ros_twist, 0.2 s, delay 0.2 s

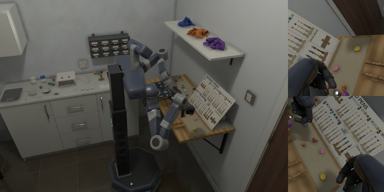R 320 -291 1066, 0 0 -100, 87 49 0, 13, tips 17 27 106, 18 66 108, 6 43 74, -10 40 66, -21 39 59. L 346 -64 1015, 0 0 -100, -76 65 0, 8, tips 18 -31 106, 18 -63 108, 6 -43 74, -10 -41 66, -21 -40 59. Base. Camera -297 -1358 2062, 23 79 -57, 96 -28 0

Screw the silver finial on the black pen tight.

right_twist: {linear: {x: 0.000, y: 0.003, z: 0.001}, angular: {x: 0.00, y: 0.00, z: 0.00}}
right_gripper: {position: 0.013}
right_thumb: {thumb_x: 0.000, thumb_y: 0.000, thumb_z: 0.000}
right_index: {index_x: 0.000, index_y: 0.000, index_z: 0.000}
right_middle: {middle_x: 0.000, middle_y: 0.000, middle_z: 0.000}
right_ring: {ring_x: 0.000, ring_y: 0.000, ring_z: 0.000}
right_little: {little_x: 0.000, little_y: 0.000, little_z: 0.000}
left_twist: {linear: {x: -0.005, y: 0.003, z: -0.001}, angular: {x: 0.00, y: 0.00, z: 0.78}}
left_gripper: {position: 0.008}
left_thumb: {thumb_x: 0.000, thumb_y: 0.000, thumb_z: 0.000}
left_index: {index_x: 0.000, index_y: 0.000, index_z: 0.000}
left_middle: {middle_x: 0.000, middle_y: 0.000, middle_z: 0.000}
left_ring: {ring_x: 0.000, ring_y: 0.000, ring_z: 0.000}
left_little: {little_x: 0.000, little_y: 0.000, little_z: 0.000}
cmd_vel: {linear: {x: 0.000, y: 0.000}, angular: {z: 0.00}}
